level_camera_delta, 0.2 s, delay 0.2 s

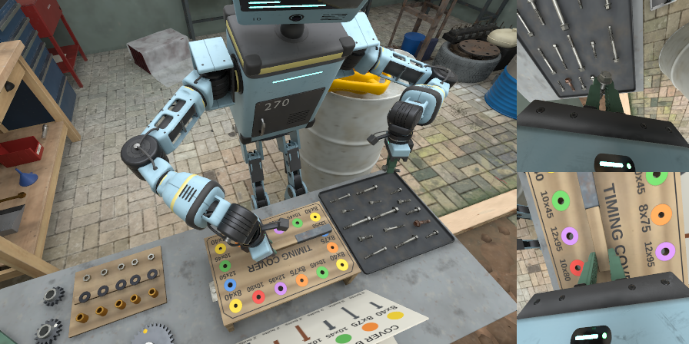R 18 703 304, 36 92 13, 34 -1 -94, 21. L 443 687 584, 9 98 -15, 15 13 98, 11. Base. Camera 838, -2 77 64, 100 2 0

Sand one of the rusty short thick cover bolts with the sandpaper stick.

R500500500500500500480 L546582535510466501489 B500500500
